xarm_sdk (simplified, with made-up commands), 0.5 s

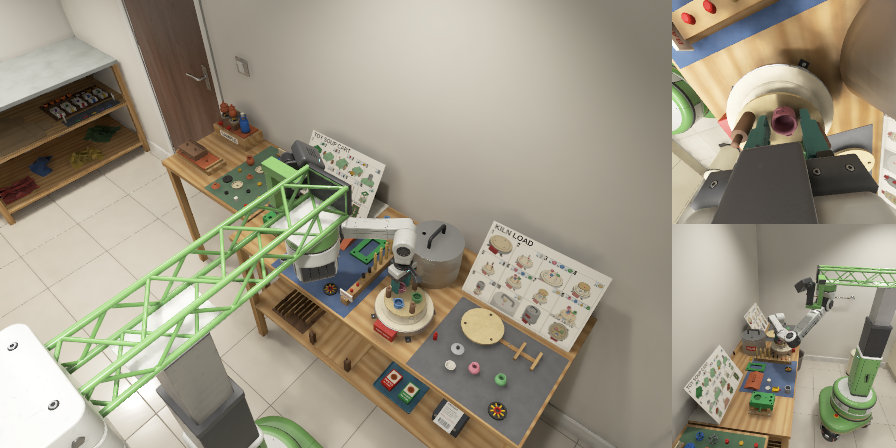R 672 -64 923, 0 0 -100, 99 -16 0, 44. Base. Camera -233 -638 2305, 51 49 -71, 67 -74 -4
arm.set_servo_cartesian([672.1, -64.4, 923.3, -180.0, 0.1, 80.5])
arm.set_gripper_position(398)
base.move(0.0, 0.0, 0.0)

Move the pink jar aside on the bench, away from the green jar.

arm.set_servo_cartesian([668.8, -84.4, 999.2, -180.1, 0.1, 65.8])
arm.set_gripper_position(461)
base.move(-0.1, -0.2, 0.0)
